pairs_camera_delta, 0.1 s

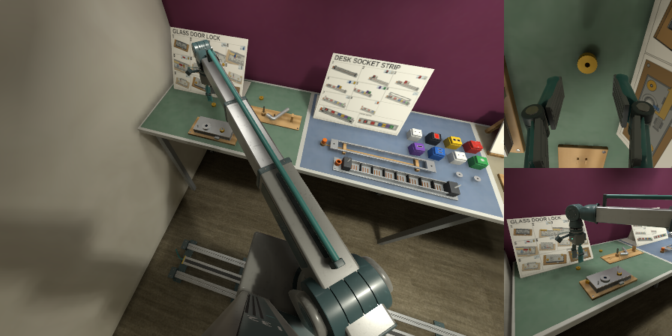R -212 -383 1018, 0 50 87, 17 -85 49, 49. Camera 1642, 0 -50 -86

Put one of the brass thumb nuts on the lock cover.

position x=+0 y=+1 z=+2 rotation rx=+0.2 ry=+0.0 rz=+0.0
